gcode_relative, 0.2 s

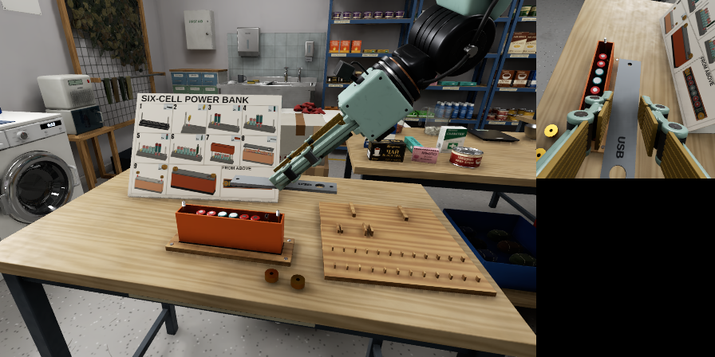R 615 -634 152, 71 -1 -70, -1 -100 0, 37. Base. Camera 552 -119 363, 17 -90 -40, -98 -19 1

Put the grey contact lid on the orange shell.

G91 G1 X37.5 Y22.7 Z3.4 A0.0 B0.0 C0.0 S27.7
